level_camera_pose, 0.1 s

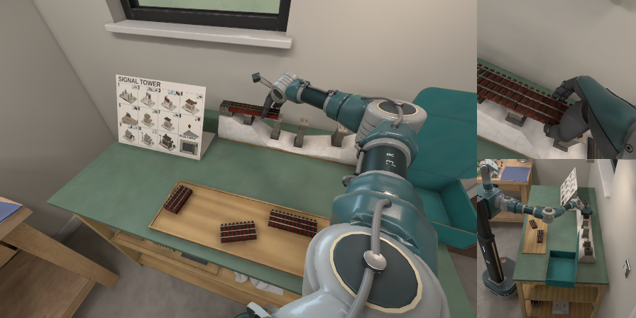R 116 459 730, -28 95 15, 31 -6 95, 47, tips 15 14 124, 24 77 126, 7 75 125, -10 43 56, -22 42 51. Base. Head -42 46. Camera 609, 0 72 69, 100 0 0
R529615433472595515531494595047t500500500i500500500m500500500r500500500l500500500 B500500500 E500500

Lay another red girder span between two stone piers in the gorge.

R529615433472595515531494595049i500501500m500502500r500499500
